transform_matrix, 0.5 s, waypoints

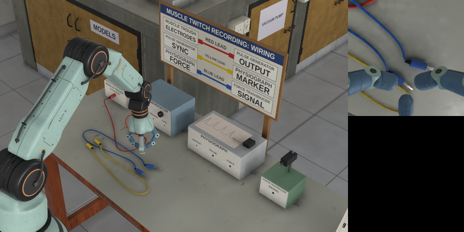R 509 92 78, -4 -10 -99, 27 -96 9, 22, tips 0 -19 132, 16 10 133, -16 9 133. Base. Camera -454 -1027 1308, 57 57 -59, 71 -71 1
matrix: 0.961 0.275 -0.036 0.509 0.270 -0.957 -0.103 0.092 -0.063 0.089 -0.994 0.078; gripper: 0.022; thumb: 0.000 -0.019 0.132; index: 0.016 0.010 0.133; middle: -0.016 0.009 0.133
base: 0.000 0.000 0.000

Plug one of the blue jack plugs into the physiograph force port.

matrix: 0.749 0.663 0.010 0.506 0.659 -0.744 -0.110 0.088 -0.065 0.089 -0.994 0.023
